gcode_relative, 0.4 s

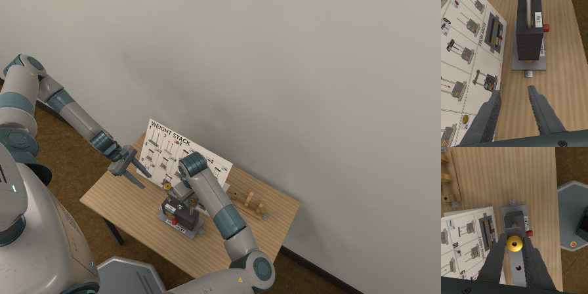R 480 44 1015, 0 1 -100, -99 -16 0, 27. L 391 290 863, 35 -50 -79, -82 -57 0, 48. Base. Camera 236 -337 2047, 38 42 -83, 82 -56 9

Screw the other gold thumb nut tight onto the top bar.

T1 G91 G1 X-0.1 Y-0.3 Z-0.1 A-0.4 B0.1 C-0.4 S41.9
